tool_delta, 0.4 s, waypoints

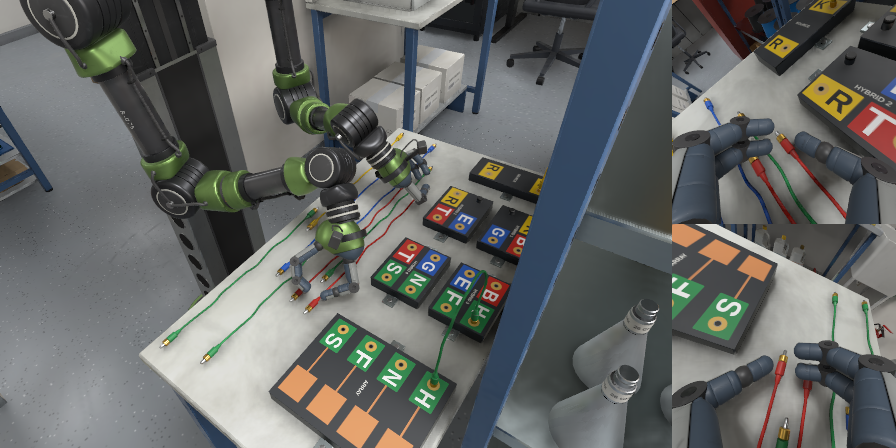R -87 649 502, -48 64 -60, -88 -36 31, 20, tips 0 -19 129, 12 18 130, -12 18 130. L 162 650 815, 67 66 35, 14 36 -92, 20, tips 0 19 129, 12 -18 131, -12 -18 131. Base. Camera 689, -5 69 73, 100 7 0

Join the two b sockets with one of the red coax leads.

R487497514500500501495t500504498i500497498m500497498 L487503514501500499494t500496498i500504499m500504499 B500500500
